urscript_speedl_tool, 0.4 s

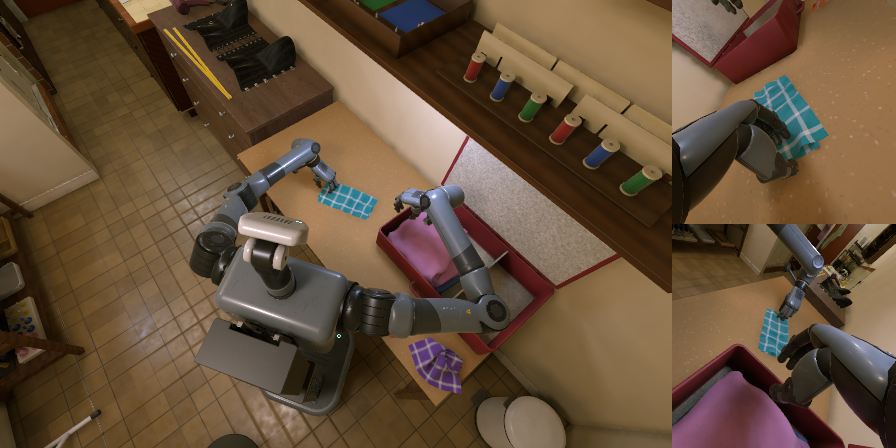R 259 1029 597, 0 100 0, -74 0 68, 34, tips 16 21 123, 26 72 125, 6 72 125, -13 40 67. L -44 1196 820, -1 100 -1, -92 0 40, 34, tips 17 -22 124, 26 -72 125, 6 -72 125, -13 -41 67. Base. Camera 1218, 0 88 47, 100 0 0

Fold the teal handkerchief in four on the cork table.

speedl(in_tool([0.000, 0.000, 0.000, 0.00, 0.00, 0.00]), a=5) # right
rq_move(164) # right
set_thumb([0.000, 0.000, 0.000]) # right
set_index([0.000, 0.000, 0.000]) # right
set_middle([0.000, 0.000, 0.000]) # right
set_ring([0.000, 0.000, 0.000]) # right
speedl(in_tool([0.000, -0.004, 0.006, 0.00, 0.00, 0.00]), a=5) # left
rq_move(165) # left
set_thumb([0.000, 0.000, 0.000]) # left
set_index([0.000, 0.000, 0.000]) # left
set_middle([0.000, 0.000, 0.000]) # left
set_ring([0.000, 0.000, 0.000]) # left
set_base([0.000, 0.000, 0.000])
